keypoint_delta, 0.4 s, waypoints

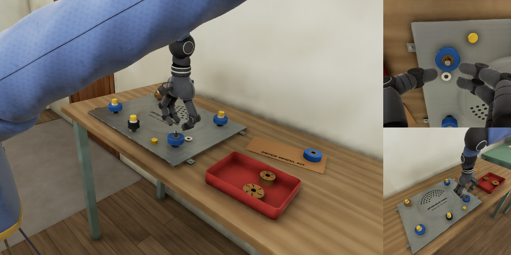R -18 395 800, 1 100 1, -66 0 75, 34, tips 0 -28 159, 15 29 160, -15 29 160. Base. Camera 466, 3 45 89, 100 -6 0

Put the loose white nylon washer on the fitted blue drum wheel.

R537533532496501502502501495t500501500i500496499m500497500 B500500500
